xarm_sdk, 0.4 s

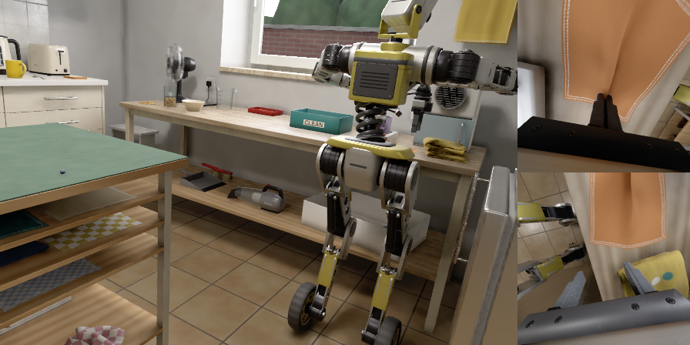R 330 -61 897, 0 0 -100, 100 4 0, 70. L 410 127 808, 0 0 -100, -100 -3 0, 2. Base. Camera -1394 -414 1121, 81 52 -28, 56 -82 8
right.set_servo_cartesian([330.3, -60.6, 896.9, -179.7, -0.2, 92.1])
right.set_gripper_position(542)
left.set_servo_cartesian([409.9, 127.4, 807.8, -179.8, -0.1, -88.1])
left.set_gripper_position(19)
base.move(0.0, 0.0, 0.0)

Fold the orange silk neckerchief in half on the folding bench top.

right.set_servo_cartesian([337.7, -56.4, 891.9, -180.2, -0.1, 91.6])
right.set_gripper_position(565)
left.set_servo_cartesian([409.5, 127.8, 807.9, -179.9, -0.1, -88.1])
left.set_gripper_position(39)
